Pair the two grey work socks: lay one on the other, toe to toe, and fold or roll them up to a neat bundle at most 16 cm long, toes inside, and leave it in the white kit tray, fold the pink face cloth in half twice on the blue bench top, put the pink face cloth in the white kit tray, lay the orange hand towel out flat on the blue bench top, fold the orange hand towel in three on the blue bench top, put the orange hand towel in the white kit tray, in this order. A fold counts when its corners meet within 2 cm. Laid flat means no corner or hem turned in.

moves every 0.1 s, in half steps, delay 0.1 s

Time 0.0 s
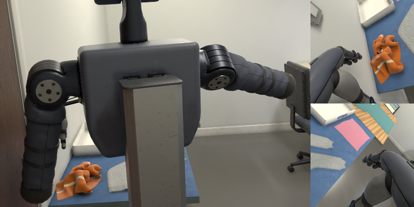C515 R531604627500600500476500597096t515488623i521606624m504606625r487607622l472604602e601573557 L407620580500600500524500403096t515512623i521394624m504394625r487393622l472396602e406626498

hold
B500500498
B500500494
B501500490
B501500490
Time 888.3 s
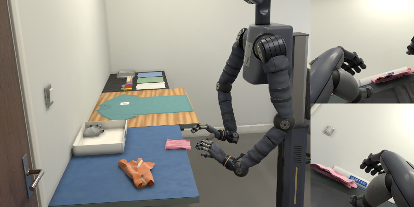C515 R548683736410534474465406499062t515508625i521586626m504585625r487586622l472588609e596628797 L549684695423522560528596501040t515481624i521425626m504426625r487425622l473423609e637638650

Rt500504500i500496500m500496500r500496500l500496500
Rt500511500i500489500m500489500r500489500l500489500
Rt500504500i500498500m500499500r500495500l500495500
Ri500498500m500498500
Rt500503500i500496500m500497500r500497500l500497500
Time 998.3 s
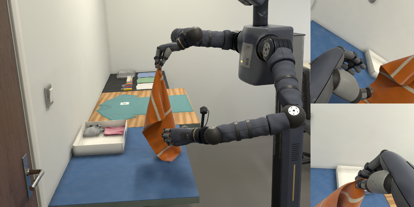C515 R500573685457590489417466545000t514540626i521550625m503549626r488547622l473549609e530547758 L511635635473520594596500528040t515481624i521426625m504425626r488425622l473423609e625614594

hold
hold
hold
hold
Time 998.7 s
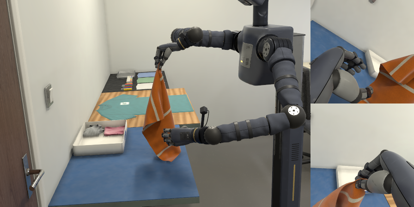C515 R500573685457590489417466545000t514540626i521550625m503549626r488547622l473549609e530547758 L511635635473520594596500528040t515481624i521426625m504425626r488425622l473423609e625614594

hold
hold
hold
hold
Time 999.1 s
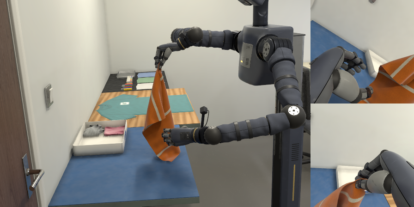C515 R500573685457590489417466545000t514540626i521550625m503549626r488547622l473549609e530547758 L511635635473520594596500528040t515481624i521426625m504425626r488425622l473423609e625614594

hold
hold
hold
hold
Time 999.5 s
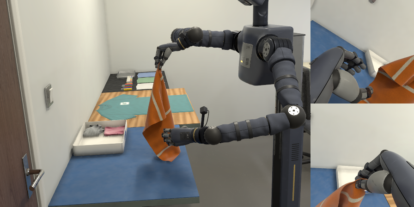C515 R500573685457590489417466545000t514540626i521550625m503549626r488547622l473549609e530547758 L511635635473520594596500528040t515481624i521426625m504425626r488425622l473423609e625614594

hold
hold
hold
hold
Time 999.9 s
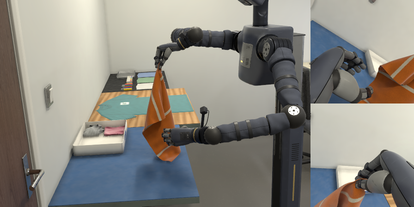C515 R500573685457590489417466545000t514540626i521550625m503549626r488547622l473549609e530547758 L511635635473520594596500528040t515481624i521426625m504425626r488425622l473423609e625614594

hold
hold
hold
hold
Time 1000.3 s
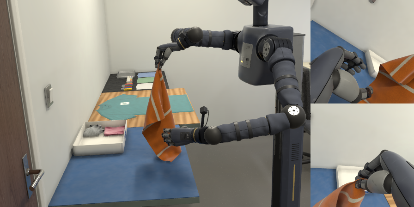C515 R500573685457590489417466545000t514540626i521550625m503549626r488547622l473549609e530547758 L511635635473520594596500528040t515481624i521426625m504425626r488425622l473423609e625614594

hold
hold
R501500503502492501500e500492512
R501500503503484499500e500484523
R501498503503476499500e501480533
